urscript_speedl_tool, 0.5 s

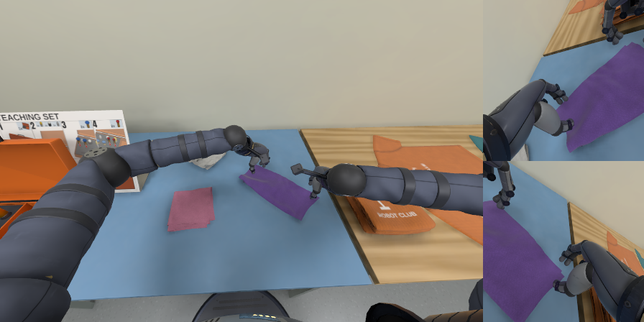R 252 477 323, 0 100 1, 35 -1 94, 40, tips 15 19 125, 24 75 125, 6 74 125, -10 40 66, -21 39 59. L 66 478 429, 1 100 0, -72 1 -70, 40, tips 15 -20 124, 24 -74 126, 6 -74 125, -10 -40 67, -21 -39 59. Base. Head -3 46. Camera 533, 0 72 70, 100 0 0

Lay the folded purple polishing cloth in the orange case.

speedl(in_tool([0.004, -0.012, 0.050, 0.00, 0.01, 0.13]), a=5) # right
rq_move(150) # right
set_thumb([0.000, 0.000, 0.000]) # right
set_index([0.000, 0.000, 0.000]) # right
set_middle([0.000, 0.000, 0.000]) # right
set_ring([0.000, 0.000, 0.000]) # right
set_little([0.000, 0.000, 0.000]) # right
speedl(in_tool([-0.004, -0.025, 0.050, 0.01, -0.01, -0.11]), a=5) # left
rq_move(149) # left
set_thumb([0.000, 0.000, 0.000]) # left
set_index([0.000, 0.000, 0.000]) # left
set_middle([0.000, 0.000, 0.000]) # left
set_ring([0.000, 0.000, 0.000]) # left
set_little([0.000, 0.000, 0.000]) # left
set_base([0.000, 0.000, 0.000])
set_head([0.00, 0.00])
